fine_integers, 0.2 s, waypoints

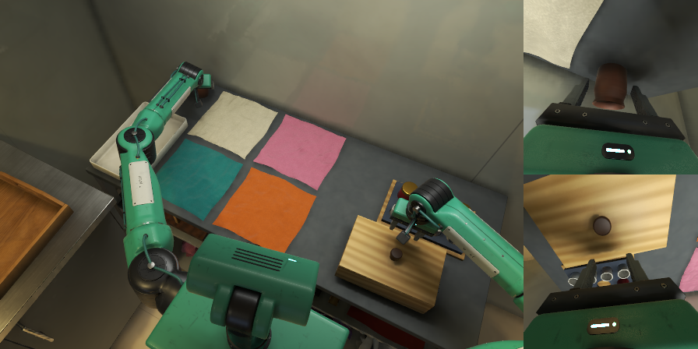R 526 -216 152, 8 0 -100, 0 100 0, 57. L 819 667 40, 51 26 -82, -46 89 -1, 80. Base. Camera -57 -93 1132, 48 27 -84, 48 -88 -1
52606,-21566,15150,3,30620,53,5723,81864,66686,3962,-6086,24636,1846,8030,0,0,0

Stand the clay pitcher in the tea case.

49145,-21954,15489,6,31152,77,5723,82300,66862,3390,-6184,24538,1836,7730,-2,-1,0
